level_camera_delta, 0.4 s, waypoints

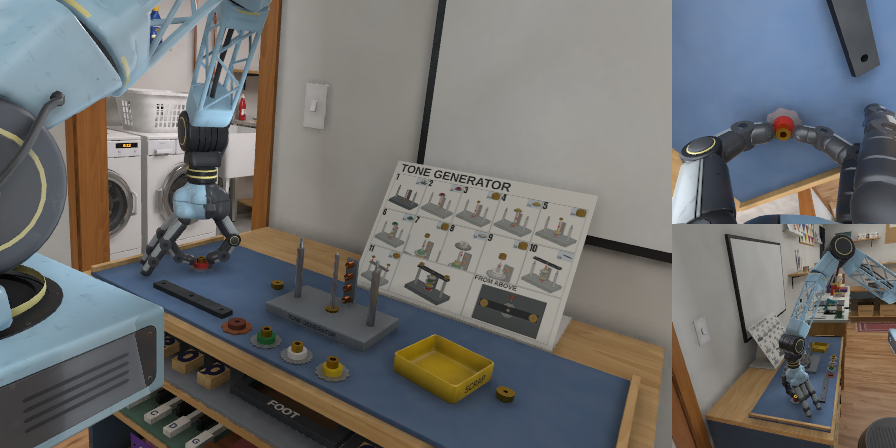R -255 385 1013, 1 100 0, -93 1 -37, 21, tips 0 -24 158, 30 109 169, 0 21 160, -30 110 168. Camera 411, 2 26 97, 100 -9 0

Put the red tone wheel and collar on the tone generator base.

R514436490500500500485t500506497i500497502m500492496r500489507
